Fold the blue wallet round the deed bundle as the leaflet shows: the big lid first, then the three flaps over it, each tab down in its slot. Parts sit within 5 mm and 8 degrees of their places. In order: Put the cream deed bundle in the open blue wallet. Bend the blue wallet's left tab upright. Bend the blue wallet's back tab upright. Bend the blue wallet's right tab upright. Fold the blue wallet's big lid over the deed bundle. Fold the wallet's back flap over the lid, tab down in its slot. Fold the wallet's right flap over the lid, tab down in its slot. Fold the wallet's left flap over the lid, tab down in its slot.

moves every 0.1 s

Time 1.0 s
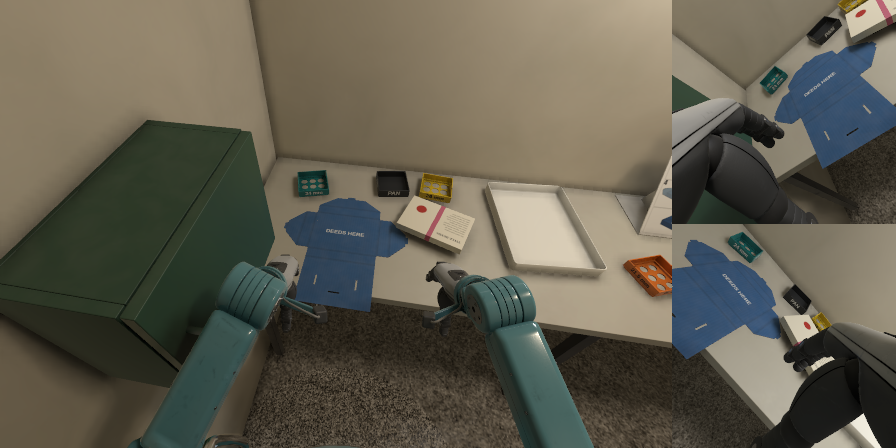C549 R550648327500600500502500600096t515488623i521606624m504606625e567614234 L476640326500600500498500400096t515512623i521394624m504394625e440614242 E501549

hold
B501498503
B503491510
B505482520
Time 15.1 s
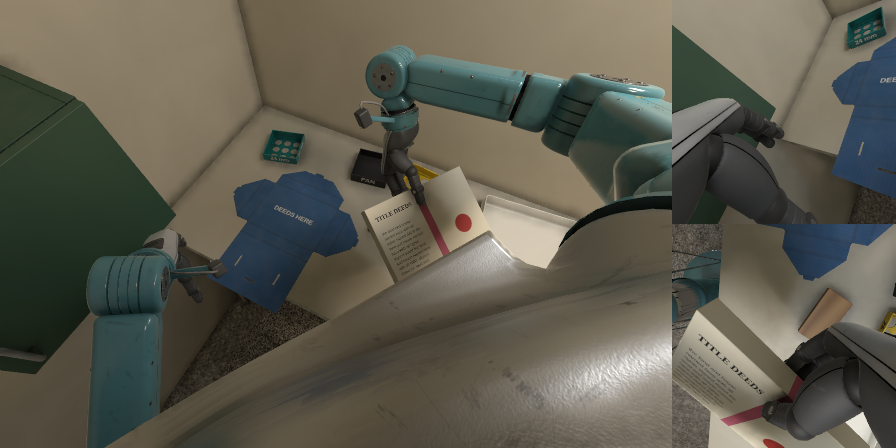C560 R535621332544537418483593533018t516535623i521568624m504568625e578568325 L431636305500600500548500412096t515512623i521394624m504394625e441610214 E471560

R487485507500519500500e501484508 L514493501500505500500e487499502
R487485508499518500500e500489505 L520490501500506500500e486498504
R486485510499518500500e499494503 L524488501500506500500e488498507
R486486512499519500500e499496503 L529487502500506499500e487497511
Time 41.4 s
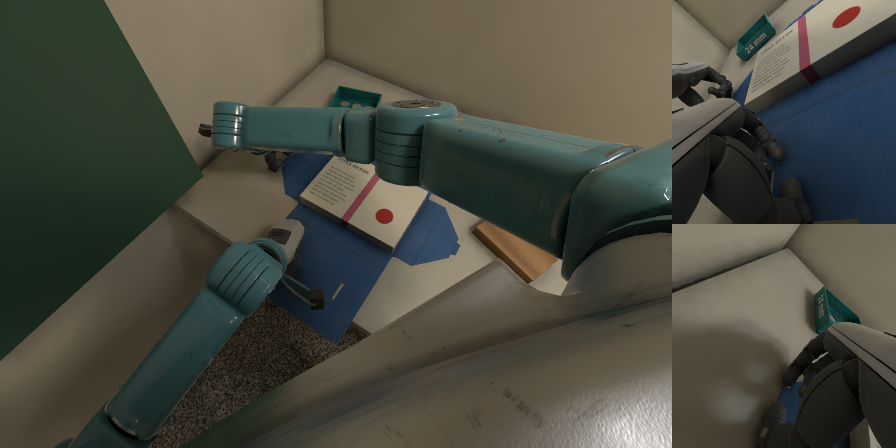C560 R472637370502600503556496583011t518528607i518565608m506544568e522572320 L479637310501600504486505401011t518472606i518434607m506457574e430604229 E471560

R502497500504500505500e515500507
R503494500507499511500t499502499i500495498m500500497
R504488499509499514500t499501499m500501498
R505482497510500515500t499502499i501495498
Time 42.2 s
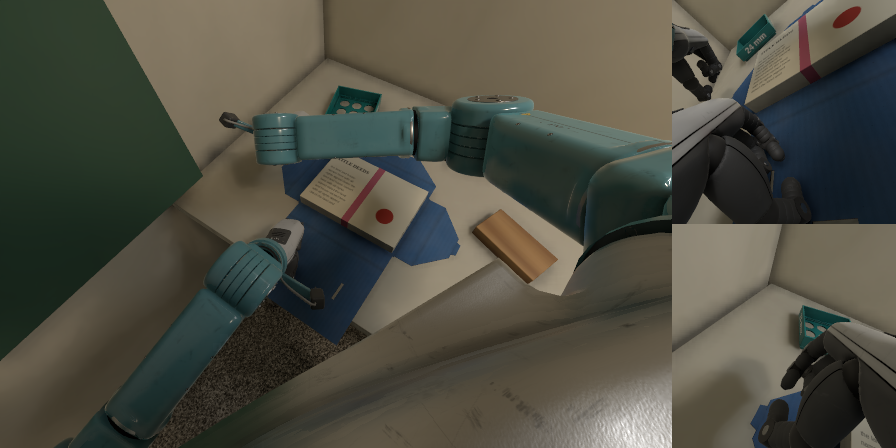C560 R475625368466590527555496583006t517530605i518559606m506544564e549575325 L479637310501600504486505401011t517472607i518434607m506457574e430604229 E471560

R504494497506500509500t501500500i500501500m500500502
Rt500495502i499508502m500500506
Rt499491502i498513502
R500501501i498511501m500500506
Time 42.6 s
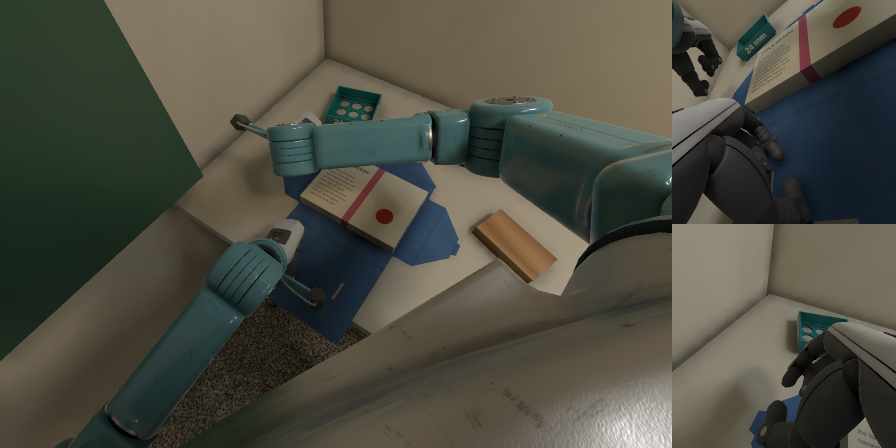C560 R476623368459585532556496583013t518527606i518565607m506544569e553575325 L479637310501600504486505401011t517472607i518434607m506457574e430604229 E471560

Rm500500505 Lt501501501
Rm500499504
hold
R500500501499498499500t500501500i500498500m500500501
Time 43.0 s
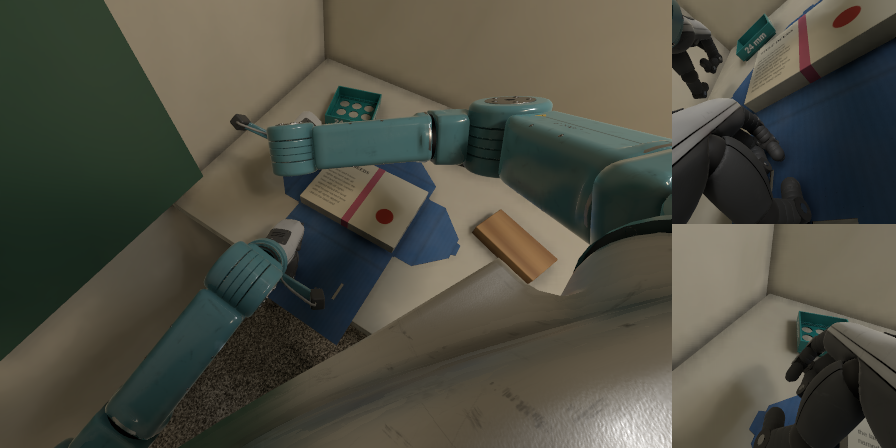C560 R476623368459585532556496583019t517523607i517571607m506543574e553575325 L479637310501600504486505401011t517472606i518434607m506457574e430604229 E471560

R498500503496486496500t500502499
R497501505494474493500t500501500
R497501506493468491500t500502500i500499500 Lt501501502
R497500505494467490500t500500501e516478510
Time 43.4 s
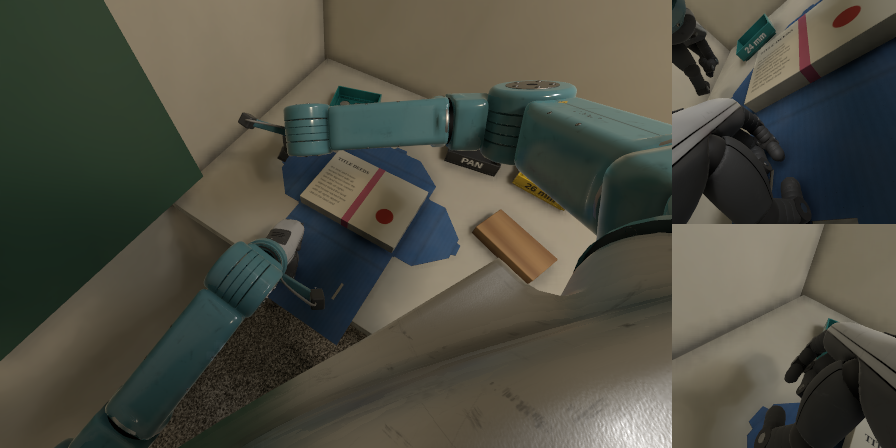C560 R475623368460591512526499596017t517524606i517569607m506544574e559570328 L479637310501600504486505401011t517472606i518434607m506457574e430604229 E471560

R497500504495467490500t499500500e510477510
R497501504496467489500t500499500 Lt501501503
R497502503498467488500
R497503502500467488500
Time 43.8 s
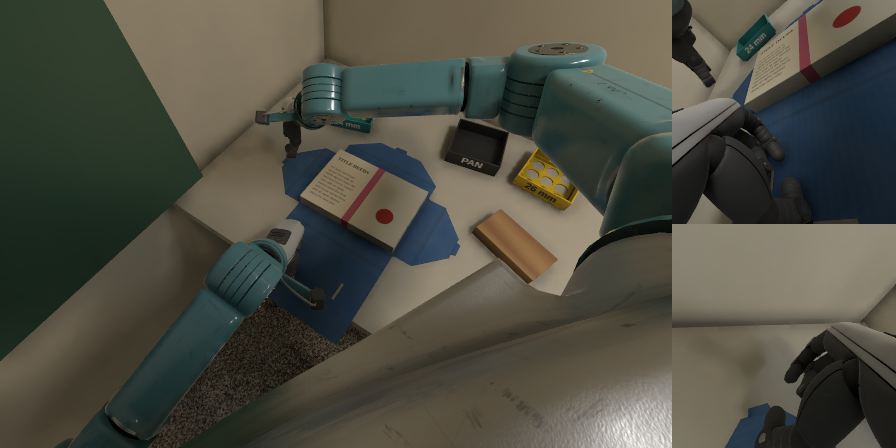C560 R474624369476597491478504597017t517524607i517569607m506544574e561562331 L479637310501600505486505401011t517472606i518434607m506457574e430604229 E471560

R497504502501467488500
R497505501502467489500
R497506500504466489500
R497508500505468490500e487492503
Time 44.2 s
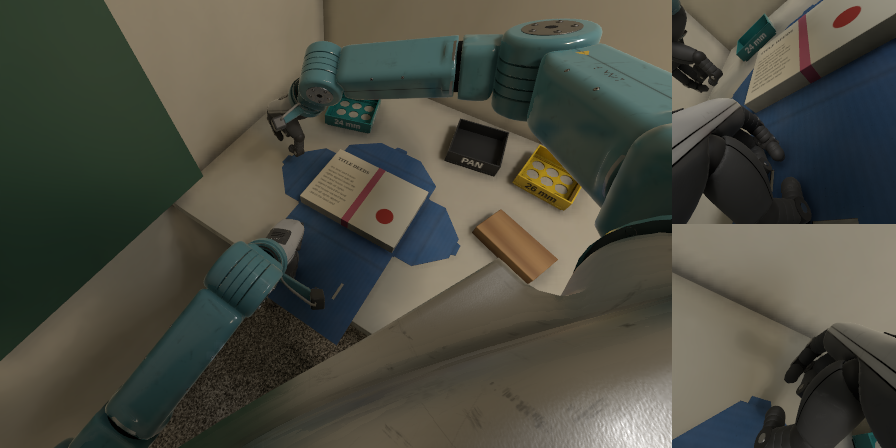C560 R473626369499599487435509575017t517524607i517569607m506544574e557557333 L479637310501600504486505401011t517472606i518434607m506457574e430604229 E471560

R498513500504475492500e487496502 Lt501501502
R499516500503483495500
R500511500502491498500
hold
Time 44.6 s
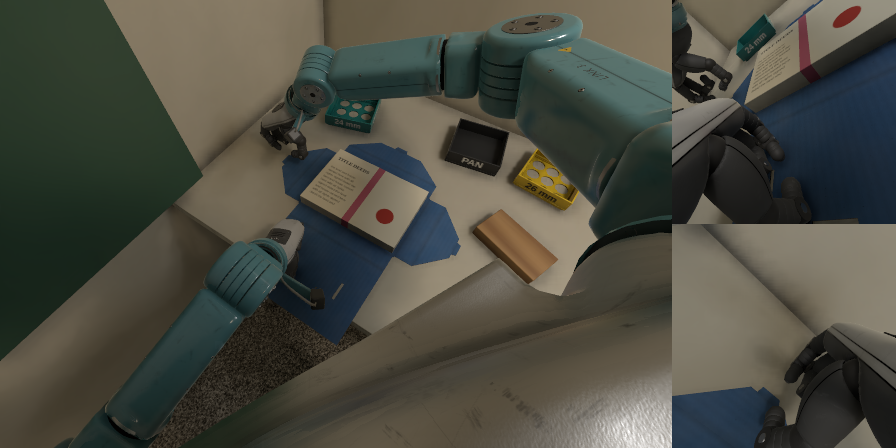C560 R473631369509599493418511555017t517524607i517569607m506544574e553557334 L480637310501600504486505401011t517472606i518434607m506457574e430604229 E471560

R500501501
hold
hold
R500500500500507500500t500498500i500503500
R500499500501515501500t499496500i499504500
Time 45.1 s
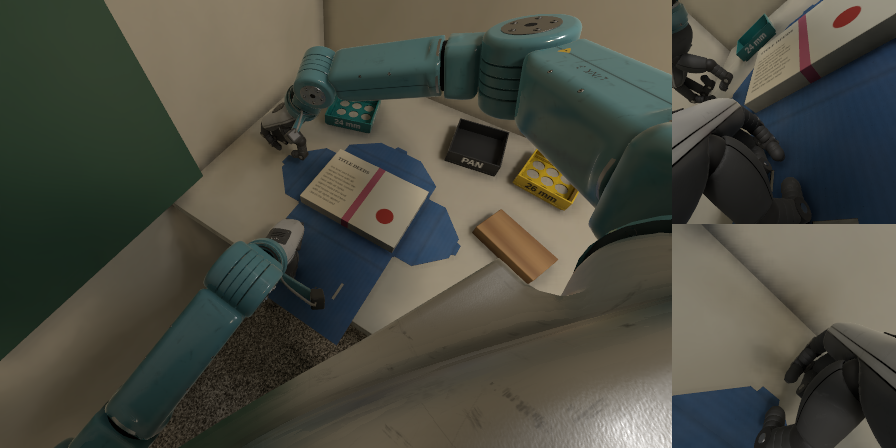C560 R473631369509599493420511558018t517524607i517570607m506544574e553557334 L479637310501600504486505401011t517472606i518434607m506457574e430604229 E471560

R500499501501518501500 Lt501500501
R500500501501517501500
R500500501501517501500i500501500
R500500501501518501500
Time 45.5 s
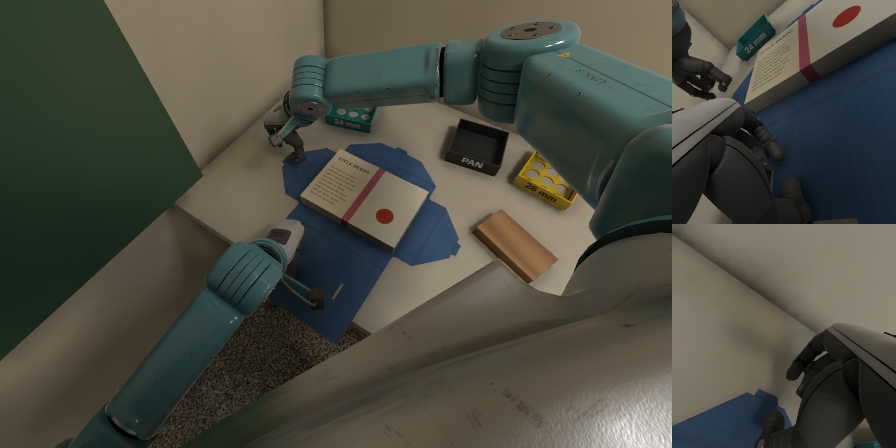C560 R473630369505600493438509578023t516520607i517573607m506544574e553558333 L479637310501600504486505401011t517472606i518434607m506457574e430604229 E471560

R499500501502517501500
R499500501502517501500
R500500501501517501500
R500501501501517501500e491502499
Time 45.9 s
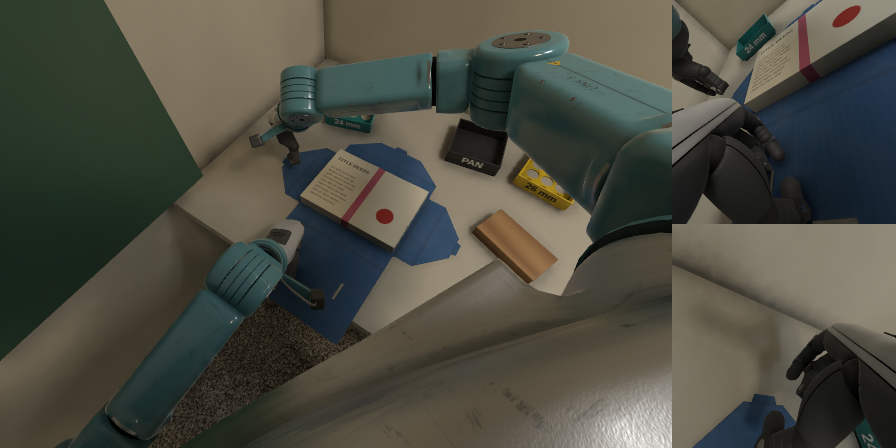C560 R473630370502600494460506591023t516520607i517573607m506544574e551561332 L479637310501600504486505401011t517472606i518434607m506457574e430604229 E471560

R499501501502517501500
R499501501502518500500
R500502501502518500500
R500502501502517500500
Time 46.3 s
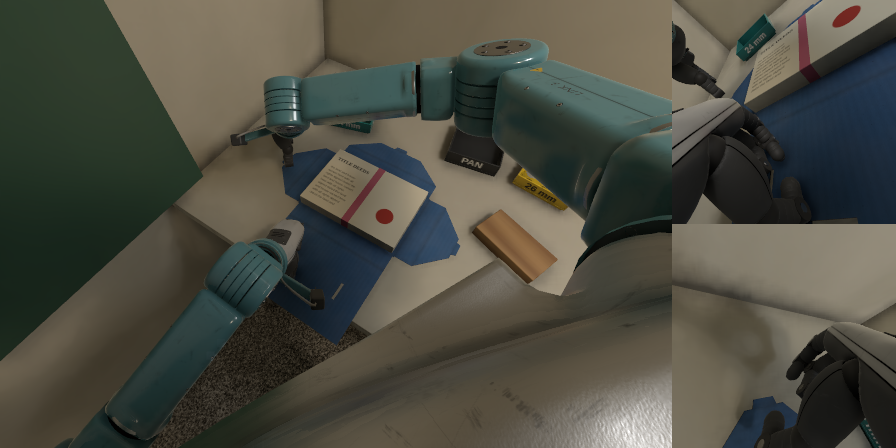C560 R473630370500600497485503599023t516520607i517573607m506544574e546563332 L479637310501600504486505401011t517472606i518434607m506457574e430604229 E471560

R499502501502517500500
R499502501501517500500
R499502501501517500500
R499502500502517499500e482501496
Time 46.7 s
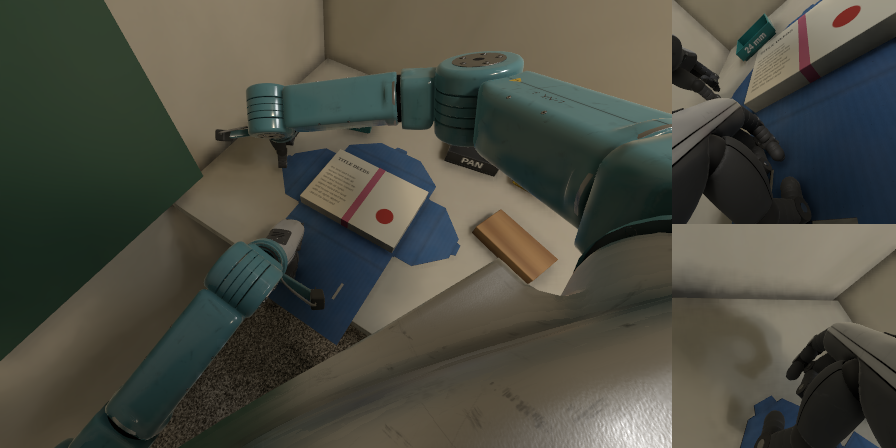C560 R472631370499600499511501599023t516520607i517573607m506544574e540565330 L479637310501600504486505401011t517472606i518434607m506457574e430604229 E471560

R500503500502517499500
R500503501502517499500
R499505501501517499500
R499505501501517500500
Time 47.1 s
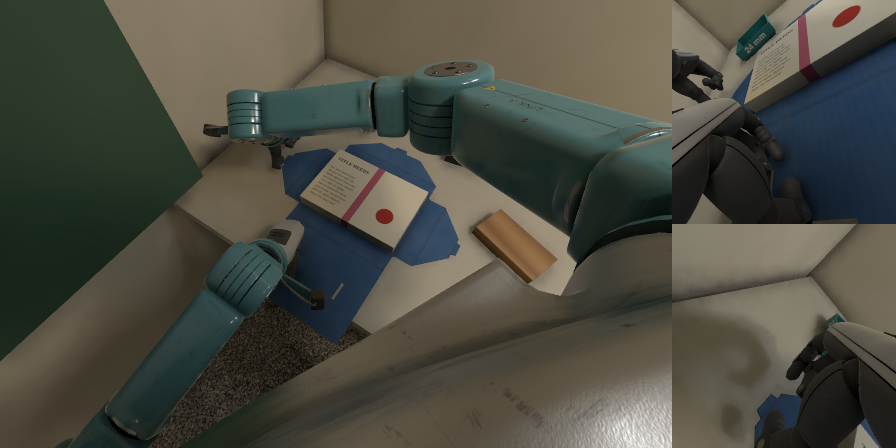C560 R472632371501600502536498593023t516520607i517573607m506544574e531566327 L479637310501600504486505401011t517472606i518434607m506457574e430604229 E471560

R499506501502517499500
R499507501502516499500
R499509500501510499500
R500510501
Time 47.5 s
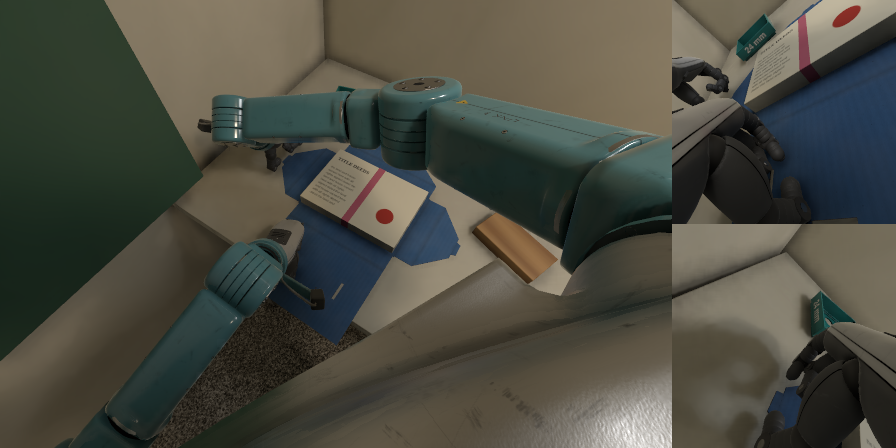C560 R472635371502600503556496583023t516520607i517573607m506544574e523568323 L480637310501600504486505401011t518472606i518434607m506457574e430604229 E471560

R501509501 Lt500501502
R500507500
hold
Rt501500500
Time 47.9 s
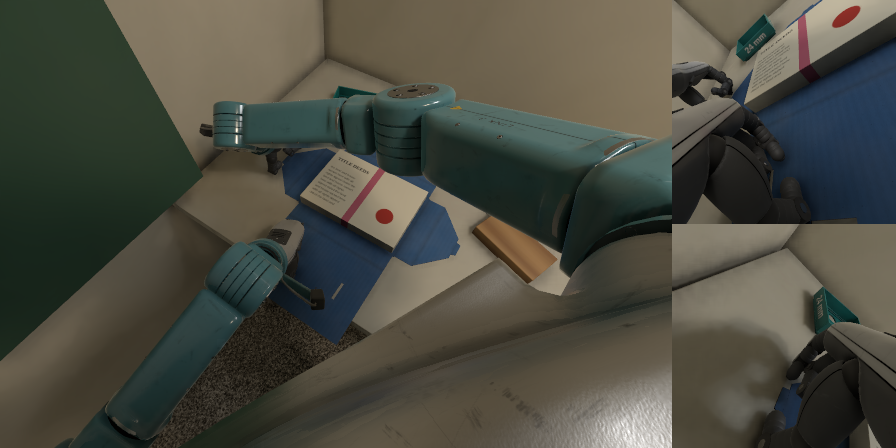C560 R472638371502600503556496583023t516521606i517573607m506544574e522569322 L479637310501600505486505401011t517472606i518434607m506457574e430604229 E471560

R500503501500500500500 Lt501501502
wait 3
Rt501502501i500497500
Rt502504501i501495500
hold
Ri500495500
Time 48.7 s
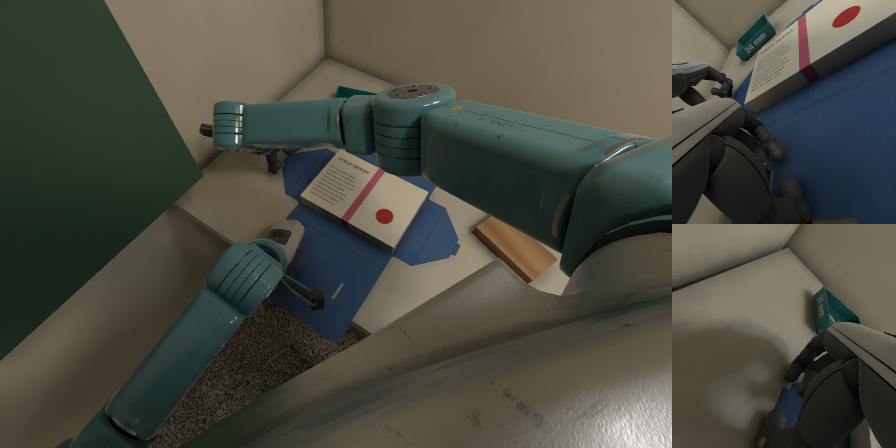C560 R472638371502600503556496583019t516523606i517569607m506544574e522569322 L479637311501600505486505401011t517472606i518434607m506457574e430604229 E471560

R501503501t501503500i500495500
Ri500495500
Rt501503500i501495500
Rt501503501i501495500
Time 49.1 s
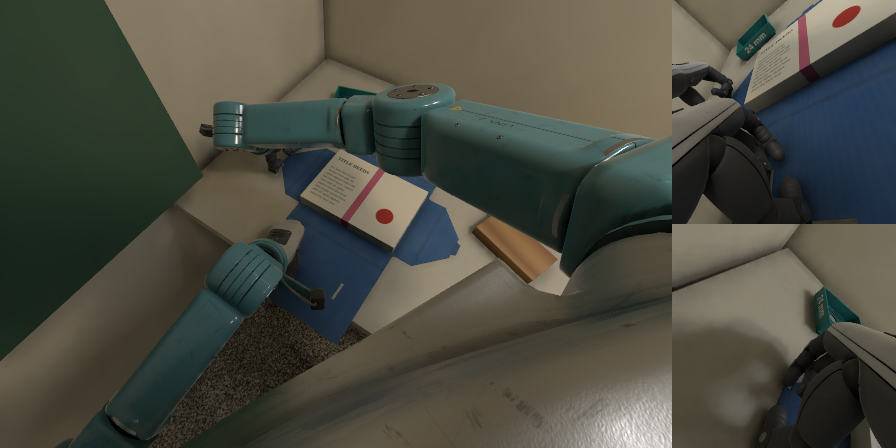C560 R472638371502600503556496583013t517525606i518564608m506544574e522569322 L479637310501600505486505401011t517472606i518434607m506457574e430604229 E471560

Rt501504501i500501500
Rt500501500i500499499
Rt500502499i500496498m500500498
Rt500503499i501494498m500500497
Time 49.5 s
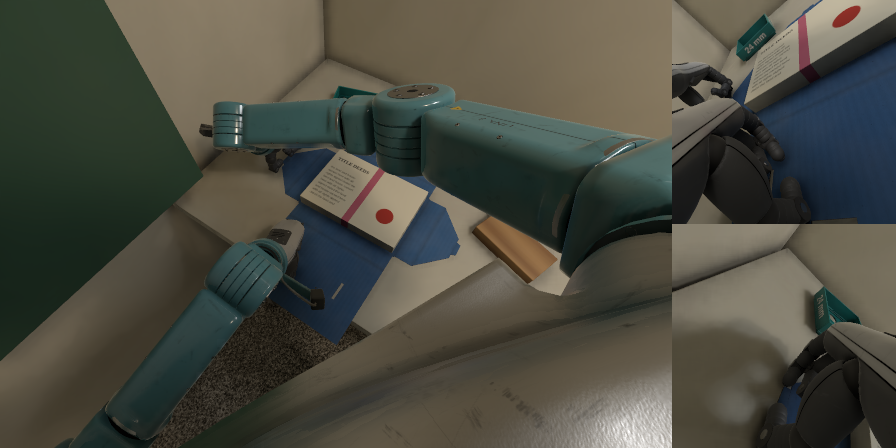C560 R472638371502600503556496583012t517527606i518564608m506544573e522569322 L479637310501600505486505401011t517472606i518434607m506457574e430604229 E471560

Rm500500497
R501502501m500500497
Rm500500497
R501501501i501494497m500500497
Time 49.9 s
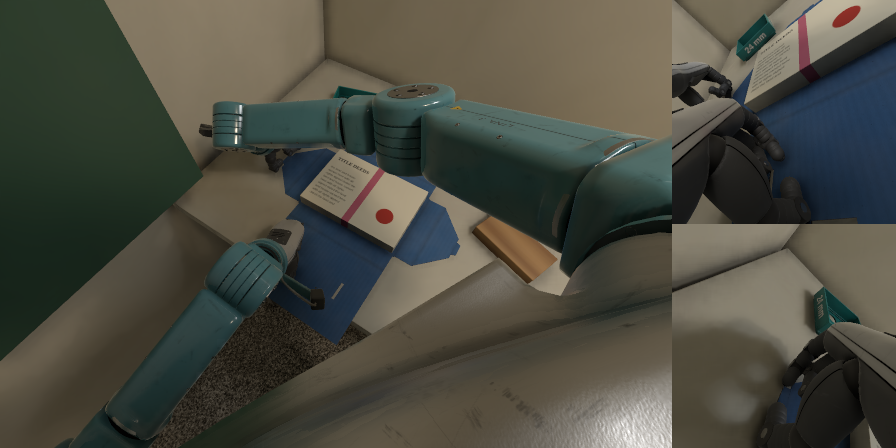C560 R472637371502600503556496583012t517528606i518564608m506544569e522569322 L479637310501600505486505401011t517472606i518434607m506457574e430604229 E471560

hold
R501500501m500500497
R501499501501500501500
R501497500504500506500
R502494500507500511500m500500497
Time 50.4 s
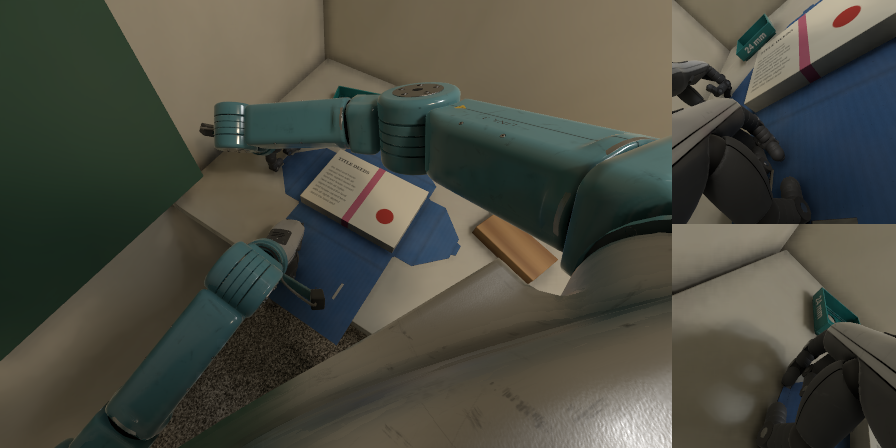C560 R472637371498600506556496583011t517528607i518564608m506544566e525569323 L480637310501600505486505401011t517472606i518434607m506457574e430604229 E471560

R504488499509499514500t500502498e533499513
R505482498510499515500m500501498
R508479496510500515500m500501499
R510478494510500515500
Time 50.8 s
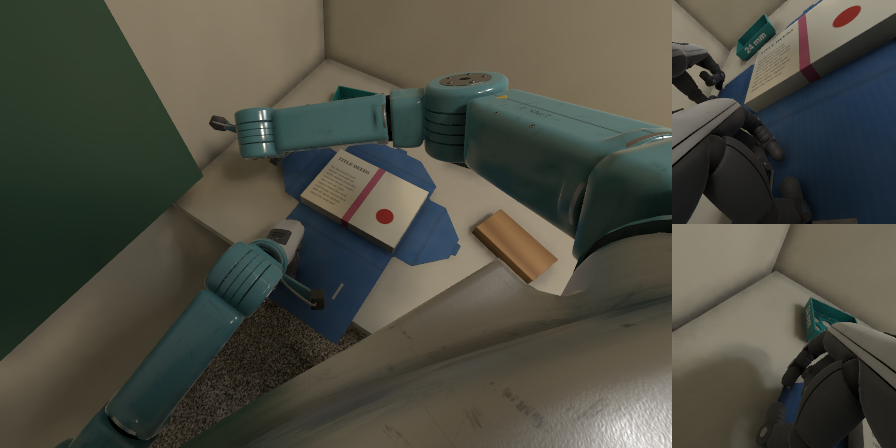C560 R473629370477595520556496583012t518528607i518564608m506545563e540569328 L480637310501600504486505401011t517472606i518434607m506457574e430604229 E471560

R511481494510499515500
R509487495509499514500t500504499i500496499 Lt501501503
R506494498506500509500t500504499i500497500
Rt500504499
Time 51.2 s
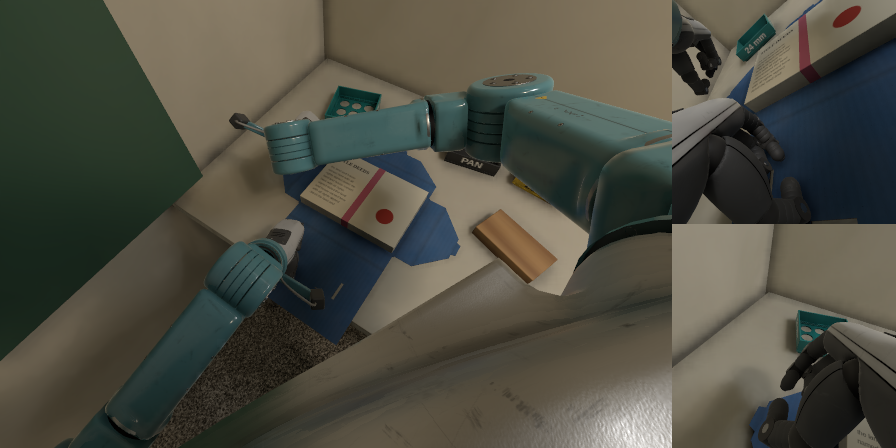C560 R476623368460586532556496583005t518531605i519557606m506545563e552570328 L479637310501600505486505401011t517472606i518434607m506457574e429604229 E471560

Rt500501501i500501502m500499511
Rt500504501i500498502
Rt500504502i500497502
Rt500504501i500496501
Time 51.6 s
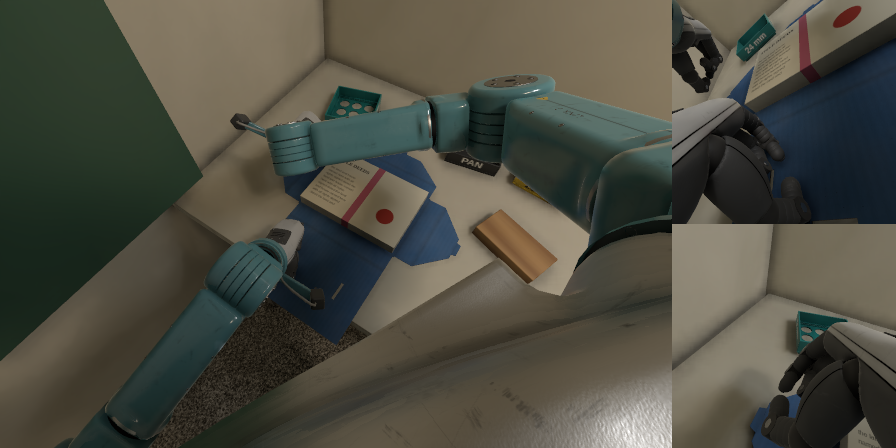C560 R476623368459586532556496583000t518535606i519555608m506544573e552570328 L479637310501600505486505401011t517471606i518434607m506457574e430604229 E471560

Rt500503500i501495500 L500500501
Rt500503500 Lt501502502
Rt500503500
Rt500504500i500499500 Lt501501500
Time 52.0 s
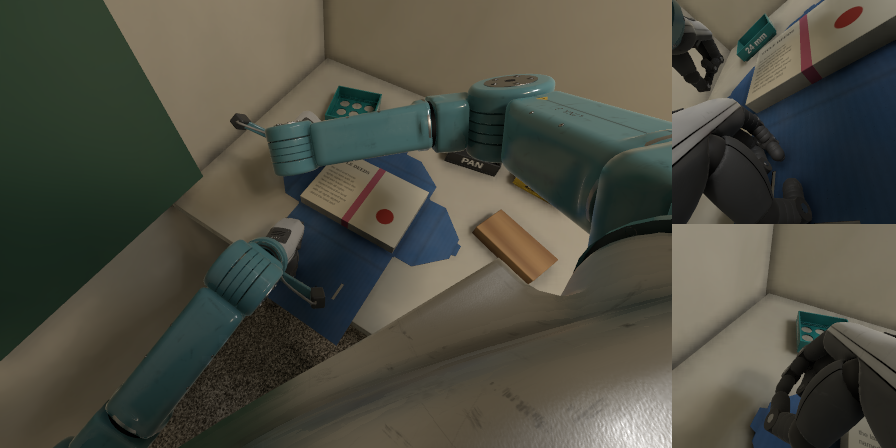C560 R476623368459586532556496583000t518539607i520551608m506544574e552570328 L479637311501600504486504401012t518472608i518434607m506457574e430604229 E471560

Rt500505500 L500502499
R500500500500499500500t500500499i500499499
R499500502497488497500t500496500i500503499 L500503499
R498501505494475493500t500490500i499511499 L500505500
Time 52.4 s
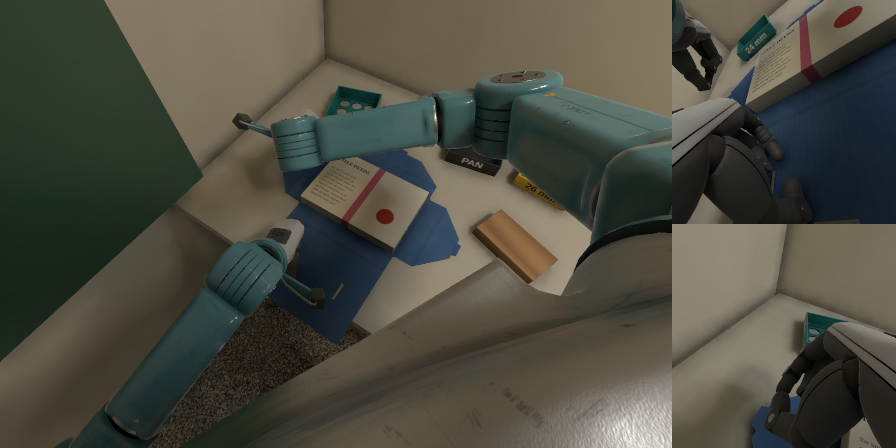C560 R475623368459588524545497589000t518538607i519553608m506544574e554569329 L480637311501600505486505401011t518472607i518434607m506457574e430604229 E471560

R498501506493469491500t500489498i498516500 L500505500t500501500
R497502505493468490500t500489500i498514500e515479508
R497502504495468490500t499492501e510479507 Lt500500501
R497502503496468489500t499496501e505482506
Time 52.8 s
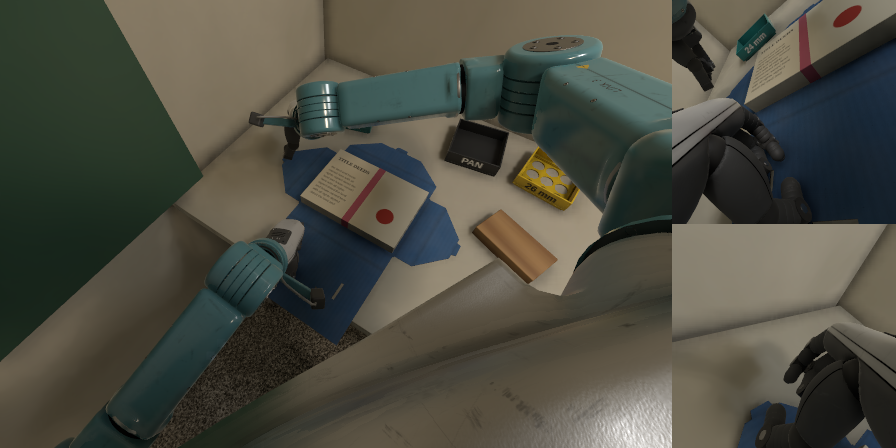C560 R475624369468595498499502600016t517525607i517569608m506544574e560561332 L480637311501600504486505401012t517472606i518434607m506457574e430604229 E471560

R498503503498468489500
R497503503499467489500
R497504502500467488500
R497504501502468488500
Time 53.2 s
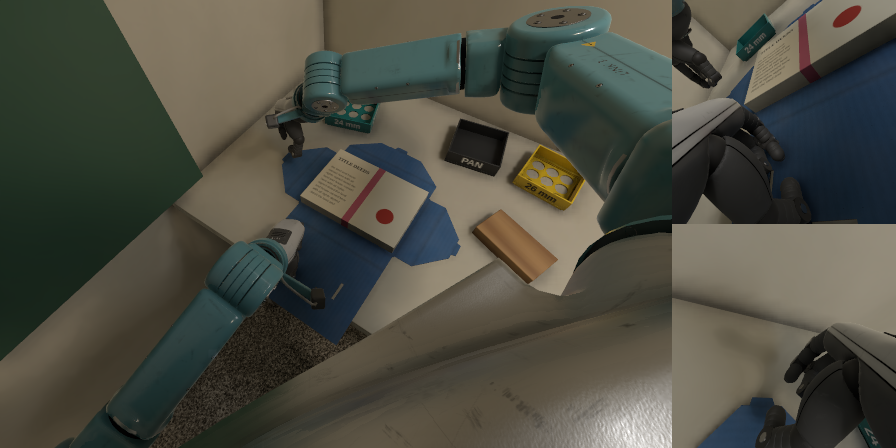C560 R474626369489598486453507588017t517525607i517569608m506544574e559555334 L480637310501600504486505401011t517472606i518434607m506457574e430604229 E471560

R497506500503468489500e487488504
R498507500504468490500 Lt501500501
R498510500505473492500
R499514500504479494500
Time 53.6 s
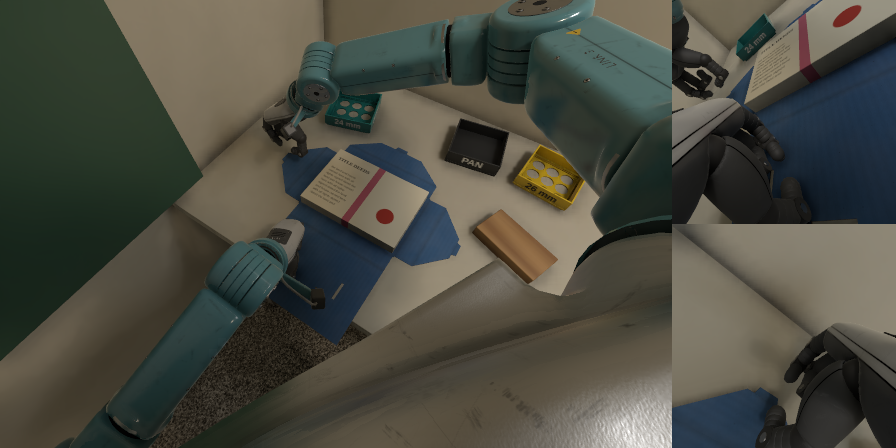C560 R474629369507599492422511561017t517525607i517569608m506544574e553552335 L480637310501600504486504401011t517472606i518434607m506457574e430604229 E471560

R500511500502488496500
hold
L500504500
hold
R500501500
R499508500498500497500 L500505500
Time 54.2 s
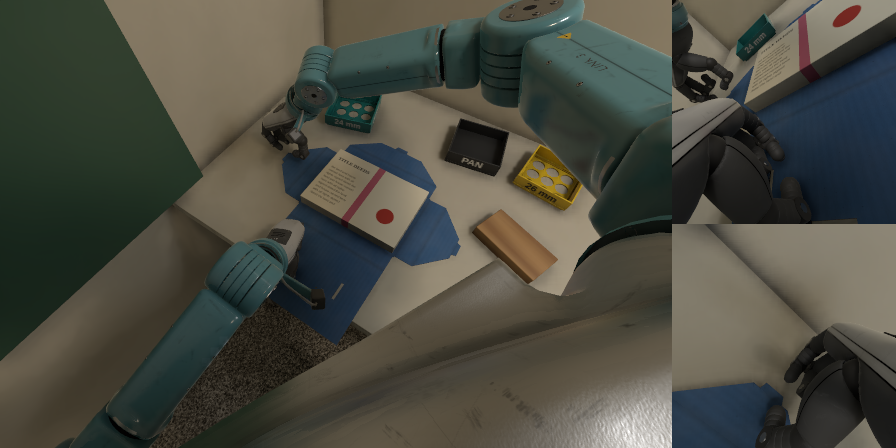C560 R474631369510599493418512556017t517525607i517569608m506544574e552553335 L480637310501600504486505401011t517472606i518434607m506457574e430604229 E471560

R499515500496500494500 L500506500
R499514501496500494500 Lt501500501
R500508500497500496500
R502504499
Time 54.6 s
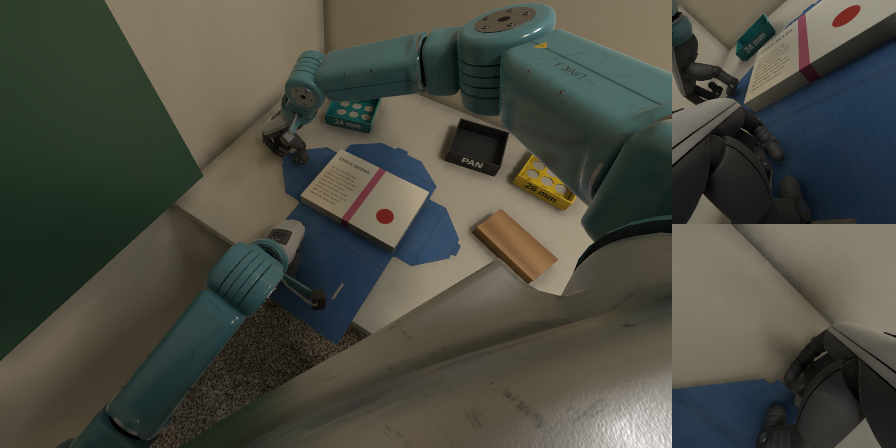C560 R474636369518598488419521555017t517525607i517569608m506544574e546555334 L480637310501600504486505401011t517471605i518434607m506457574e430604229 E471560

R503502499 L499506501i500500501
R504501499501500501500
R504502499501500502500
R504502499502500503500
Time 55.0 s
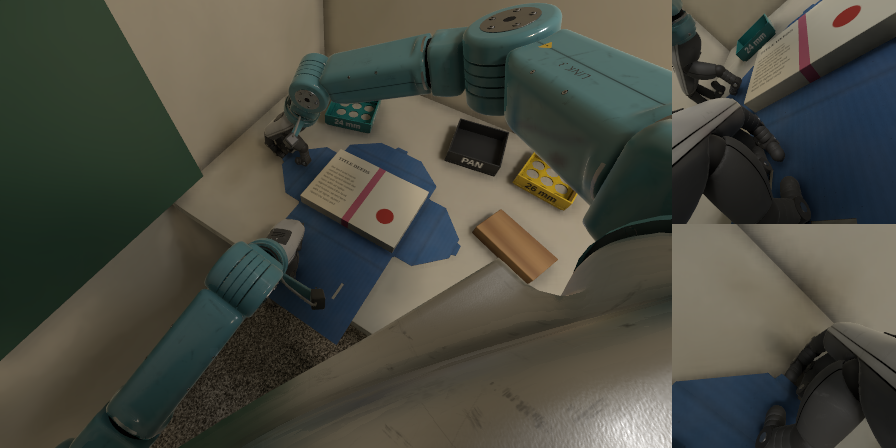C560 R475636368516598489419520555017t517525607i517569608m506544574e548555334 L480637311501600505486505401010t517471605i518435607m506457574e430604229 E471560

R504502498502500503500i499500500
R503502499501500502500 Lt501501502
hold
hold
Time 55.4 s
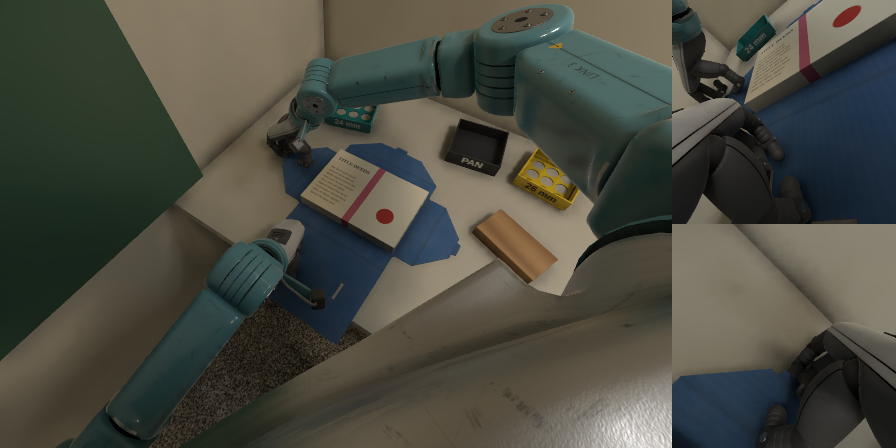C560 R476636368513599491418516556017t517525606i517571608m506544574e551556334 L480637311501600505486505401010t517471605i518435608m506457574e430604229 E471560

Rt501499500 Li499499501
Ri500498500
R501501500502500502500
R502501500504500506500
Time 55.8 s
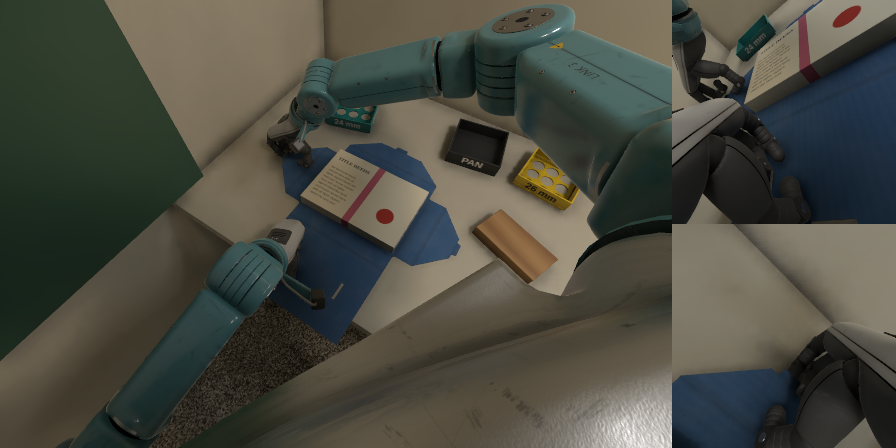C560 R476636368512599492418514556017t517525606i517570608m506544574e552556334 L480637311501600505486505401010t517471605i517435608m506457574e430604229 E471560

R502501500505500509500t500499500e516501499
R501501500506500509500
R500502500506500509500i500498499 Lt501502502
R500503501505500509500t500499501
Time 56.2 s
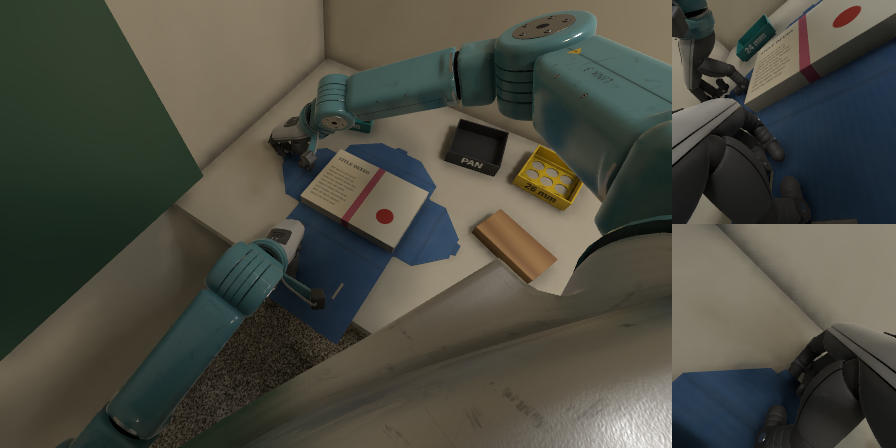C560 R476637368499600501417499556017t517524605i517570608m506544574e558557333 L480637311501600505486505401010t517471605i517435608m506457574e430604229 E471560

R501502500505500508500
R503502500504500506500
R504501499503500505500
R505501498503500503500 Li499498501
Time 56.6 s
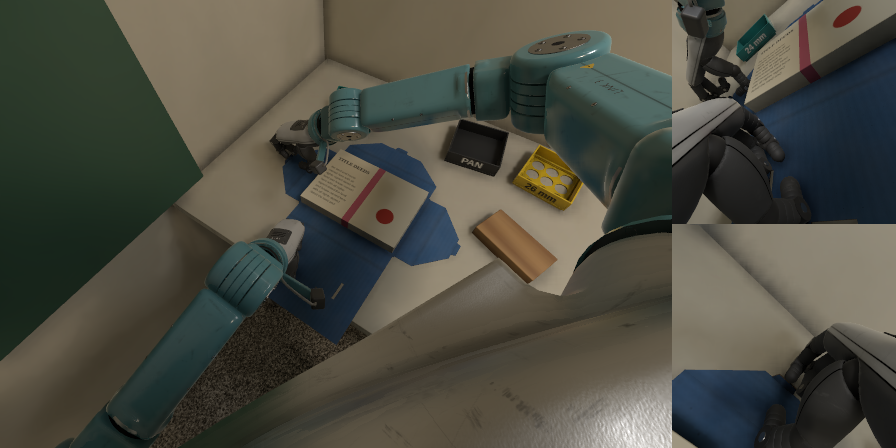C560 R476637368490599507418488556016t517525606i517569607m506544574e564561331 L480637311501600505486505401011t517471605i517435608m506457574e430604229 E471560

R505502497t500498502 Lt501502503
R505503497499500499500
R505503497497500497500i500499500
R505504498496500494500i499500500
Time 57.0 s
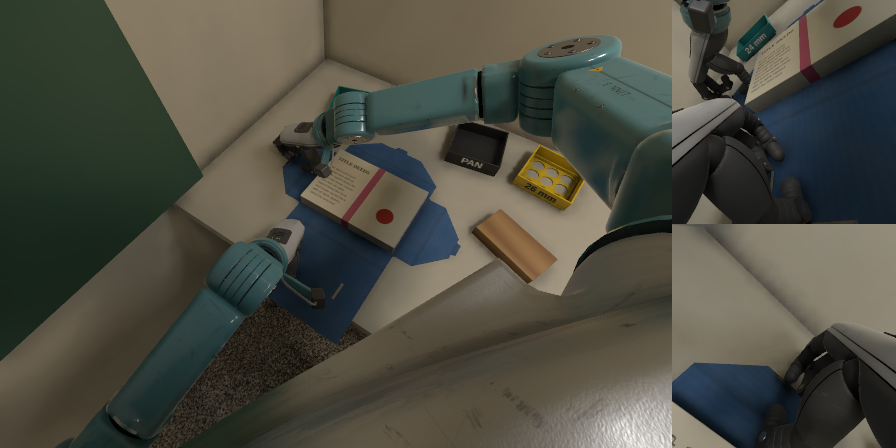C560 R478637366490599507418488556016t517525606i517569607m506544574e566561331 L480637311501600505486505401011t517472606i517434608m506457574e430604229 E471560

R504504499495500493500t500497501
R502504500496500494500t499497501
R500502501
R499497502501500501500
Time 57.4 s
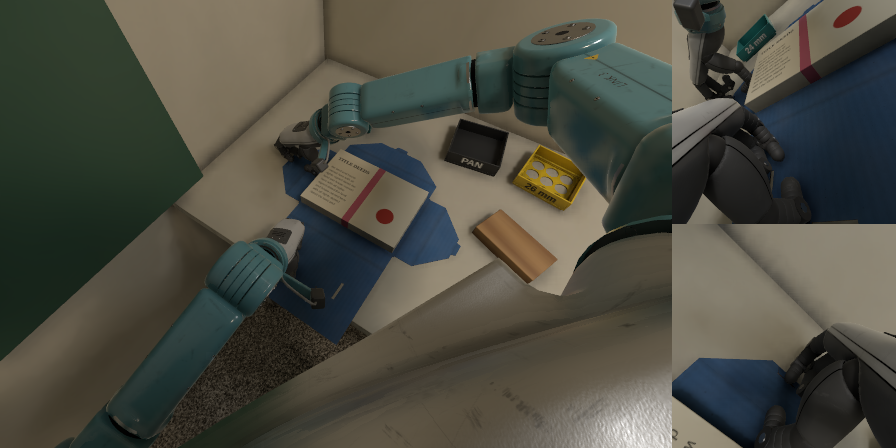C560 R479637366498600502417497556017t517524607i517569607m506544574e563558332 L480637311501600505486505401011t517472606i517434608m506457574e430604229 E471560

R496489504502500503500i500501500
R492480506500500501500t500500499e497487504
R492480506499500499500t501501499e493484506
R496489503 Li499500500
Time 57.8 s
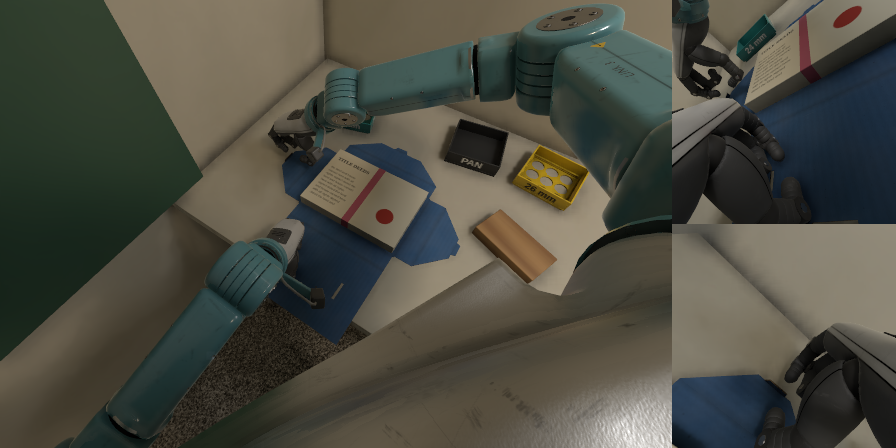C560 R477630368496600503417495556019t517523607i517570607m506544574e562554334 L480637311501600505486505401011t517472606i517434608m506457574e430604229 E471560

Rt500501500
hold
hold
Li500500499
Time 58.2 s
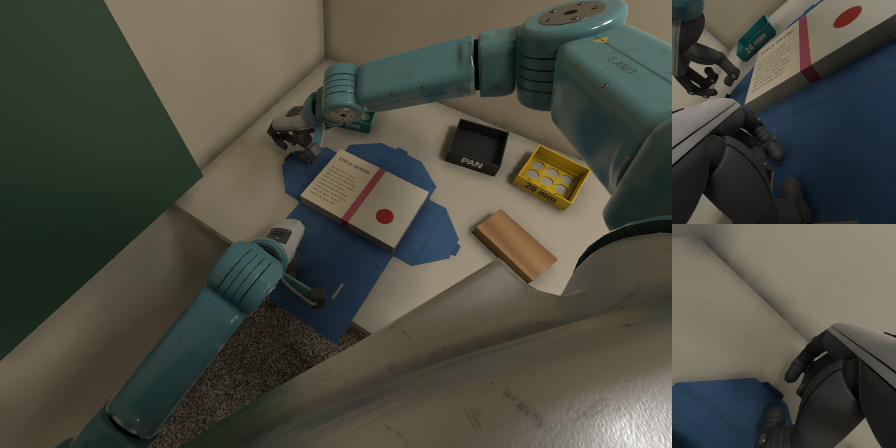C560 R477629368496600502417496556018t517524607i517570607m506544574e562554334 L480637311501600505486505401011t517472606i517434608m506457574e430604229 E471560

hold
R499501502
Lt501501502
hold
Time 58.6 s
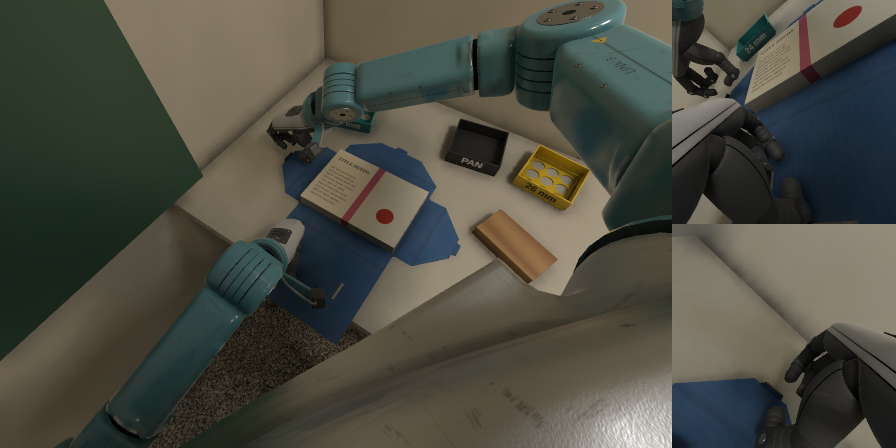C560 R476630368496600502417495556018t517524607i517570607m506544574e562554334 L480637311501600504486505401011t517472606i517434607m506457574e430604229 E471560

R500501501
hold
R500500500t500498500i500503500 L499506499
R500493500t500496500i500504500 L499498500
R500486501 L499488502
R500482500 L499478506t500501501i500500501
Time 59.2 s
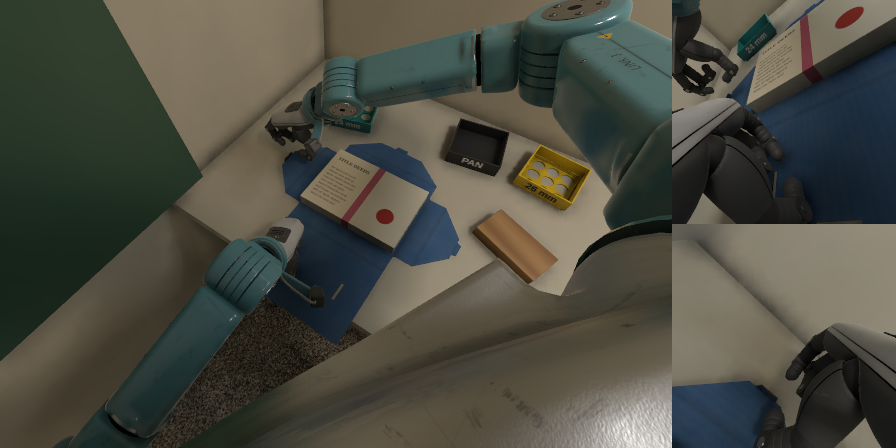C560 R476627368496600502417495556023t517521607i517573607m506544574e563552334 L479635311501600504486504401012t518472608i517434607m506457574e430604230 E471560

R500483499 L499474507t499500499
R500489500 L499476508t499499499
L498480508
L499488505
